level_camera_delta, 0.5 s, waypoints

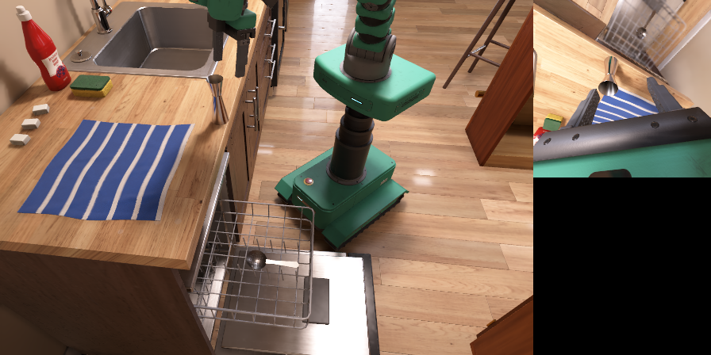R -90 398 698, -14 98 -11, 62 0 -78, 78. Camera 1477, -1 75 66, 100 1 0

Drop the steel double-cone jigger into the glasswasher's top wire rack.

R465510514500495501500
